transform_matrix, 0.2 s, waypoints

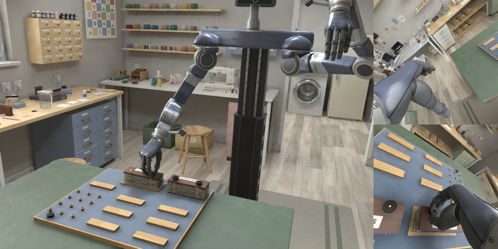R 522 -274 915, 0 1 -100, 94 -34 0, 17, tips 14 29 124, 24 61 125, 6 62 125, -9 41 57, -22 41 52. L 443 323 1412, 0 0 -100, -100 0 0, 96, tips 15 12 123, 21 -106 124, 4 -106 125, -13 -107 122, -28 -104 102. Base. Camera 1597 275 1482, -90 -34 -29, -36 93 3
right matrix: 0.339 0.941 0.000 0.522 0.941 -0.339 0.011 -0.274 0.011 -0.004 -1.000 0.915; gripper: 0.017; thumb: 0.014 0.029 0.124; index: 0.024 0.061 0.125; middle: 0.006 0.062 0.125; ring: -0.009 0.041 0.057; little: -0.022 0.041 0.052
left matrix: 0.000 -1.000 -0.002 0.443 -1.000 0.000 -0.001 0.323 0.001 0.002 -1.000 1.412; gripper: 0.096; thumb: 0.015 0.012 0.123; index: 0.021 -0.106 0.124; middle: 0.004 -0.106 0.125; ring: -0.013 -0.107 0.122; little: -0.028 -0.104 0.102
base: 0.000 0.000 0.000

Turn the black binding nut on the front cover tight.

right matrix: 0.732 0.681 0.000 0.523 0.681 -0.732 0.000 -0.274 0.000 0.000 -1.000 0.915; gripper: 0.002; thumb: 0.016 0.040 0.121; index: 0.023 0.055 0.124; middle: 0.006 0.057 0.123; ring: -0.010 0.041 0.057; little: -0.021 0.041 0.051
left matrix: 0.000 -1.000 -0.002 0.443 -1.000 0.000 -0.001 0.324 0.001 0.002 -1.000 1.412
